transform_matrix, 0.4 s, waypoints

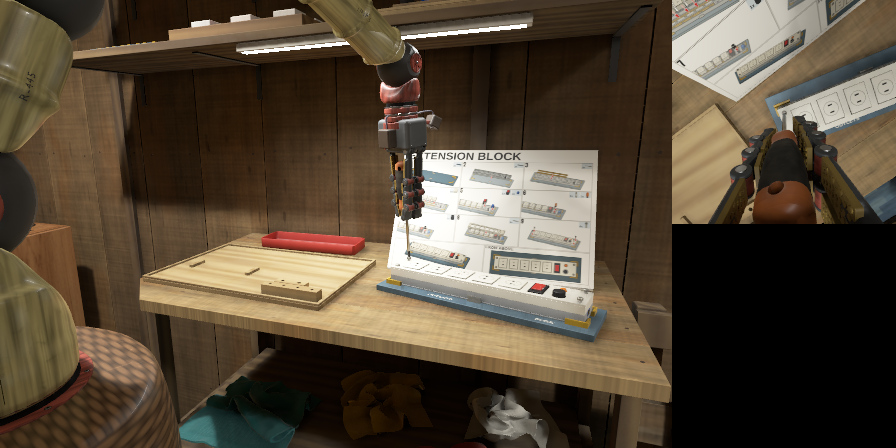R 733 -45 961, 9 -1 -100, -31 -95 -2, 27. Base. Camera -48 -530 1130, 74 64 -21, 65 -76 -2
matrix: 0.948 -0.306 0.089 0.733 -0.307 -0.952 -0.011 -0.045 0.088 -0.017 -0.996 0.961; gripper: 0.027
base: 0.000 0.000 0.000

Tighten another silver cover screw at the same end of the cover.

matrix: 0.354 -0.931 0.088 0.735 -0.934 -0.356 -0.009 -0.044 0.040 -0.079 -0.996 0.958; gripper: 0.000
